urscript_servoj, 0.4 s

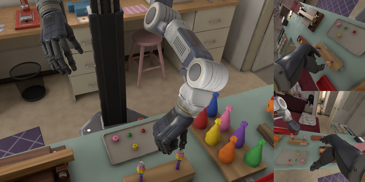R joints -12 2 13 142 9 -96 24, 389 -155 330, 21 36 -91, 96 -25 12, 96, tips 15 -12 123, 21 106 124, 4 106 125, -13 107 122, -28 104 102. L joints -17 62 32 28 -6 -82 -100, 635 66 158, 17 24 -96, 10 96 26, 18, tips 15 -24 125, 15 -70 126, 7 -44 74, -10 -40 66, -21 -39 59. Torso joints 683. Base. Camera 984 -130 684, -74 20 -64, 25 97 0
servoj([-0.2017, 0.0431, 0.2312, 2.4784, 0.1541, -1.6700, 0.4197]) # right
rq_move(0) # right
set_thumb([0.015, -0.012, 0.123]) # right
set_index([0.021, 0.106, 0.124]) # right
set_middle([0.004, 0.106, 0.125]) # right
set_ring([-0.013, 0.107, 0.122]) # right
set_little([-0.028, 0.104, 0.102]) # right
servoj([-0.2934, 1.0861, 0.5636, 0.4918, -0.0965, -1.4288, -1.7460]) # left
rq_move(208) # left
set_thumb([0.015, -0.024, 0.125]) # left
set_index([0.015, -0.070, 0.126]) # left
set_middle([0.007, -0.044, 0.074]) # left
set_ring([-0.010, -0.040, 0.066]) # left
set_little([-0.021, -0.039, 0.059]) # left
set_torso([0.683])
set_base([0.000, 0.000, 0.0000])

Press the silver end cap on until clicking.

servoj([-0.2019, 0.0465, 0.2309, 2.4744, 0.1530, -1.6703, 0.4194]) # right
servoj([-0.2842, 1.0780, 0.5625, 0.4569, -0.0927, -1.3915, -1.7537]) # left
set_middle([0.007, -0.044, 0.075]) # left
set_ring([-0.010, -0.040, 0.065]) # left
set_little([-0.021, -0.039, 0.060]) # left
